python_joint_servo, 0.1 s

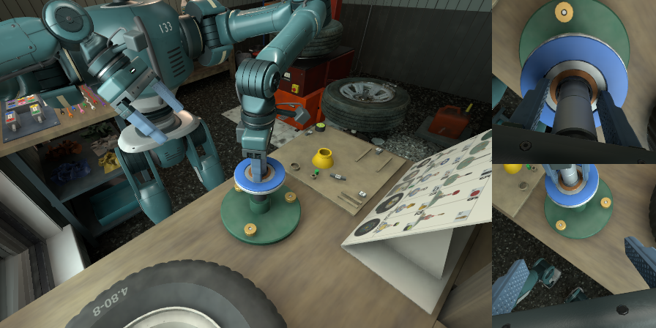R joints 101 45 -76 140 -92 74 -132, 328 -50 291, 33 43 -84, 78 -63 -1, 110. L joints 104 27 -107 99 -79 78 -71, 452 87 166, 0 0 -100, 65 -76 0, 55. Torso joints 435. Base. Camera 767 -158 526, -63 41 -66, 59 80 -6
right.servo_j([1.768, 0.789, -1.335, 2.443, -1.600, 1.299, -2.301])
right.gripper.move(0.110)
left.servo_j([1.812, 0.477, -1.865, 1.727, -1.381, 1.362, -1.235])
left.gripper.move(0.055)
torso.move(0.435)
base.move(0.000, 0.000, 0.000)

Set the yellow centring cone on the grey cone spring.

right.servo_j([1.768, 0.790, -1.334, 2.444, -1.600, 1.299, -2.300])
left.servo_j([1.829, 0.480, -1.852, 1.727, -1.363, 1.381, -1.237])
